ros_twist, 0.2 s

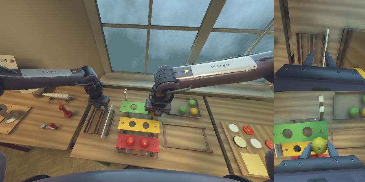R 412 -97 212, 18 -2 -98, -10 -99 1, 48. L 488 218 120, 0 0 -100, -13 -99 0, 36. Base. Head 0 50. Camera 134 0 726, 64 0 -77, 0 -100 0

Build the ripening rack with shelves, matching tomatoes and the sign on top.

right_twist: {linear: {x: -0.087, y: 0.217, z: -0.069}, angular: {x: 0.00, y: 0.00, z: 0.00}}
right_gripper: {position: 0.046}
left_twist: {linear: {x: 0.000, y: 0.002, z: -0.001}, angular: {x: 0.00, y: 0.00, z: 0.00}}
left_gripper: {position: 0.036}
cmd_vel: {linear: {x: 0.000, y: 0.000}, angular: {z: 0.00}}
head: {pan: 0.00, tilt: 0.00}
